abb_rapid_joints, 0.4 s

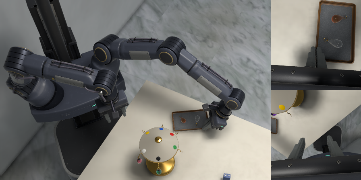R joints -40 44 9 68 -18 83 52, 429 112 247, -1 3 -100, 0 -100 -3, 53. L joints 32 56 -11 46 9 89 33, 502 470 22, -15 -44 -88, -95 33 0, 2. Torso joints 472. Camera 1185 19 1424, -58 14 -81, 36 93 -10
T_ROB_R: MoveAbsJ [-40.1,43.8,9.4,68.2,-18.4,82.8,52.5], vmax, fine, tool0;
T_ROB_R: g_MoveTo 52.9;
T_ROB_L: MoveAbsJ [31.7,56.2,-11.0,46.3,8.7,88.8,32.7], vmax, fine, tool0;
T_ROB_L: g_MoveTo 2.0;
Set_torso [471.5];

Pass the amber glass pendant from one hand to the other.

T_ROB_R: MoveAbsJ [-46.7,56.6,9.6,60.4,-18.0,77.2,58.8], vmax, fine, tool0;
T_ROB_R: g_MoveTo 28.0;
T_ROB_L: MoveAbsJ [30.4,52.6,-11.1,54.3,8.9,84.3,33.6], vmax, fine, tool0;
T_ROB_L: g_MoveTo 0.4;
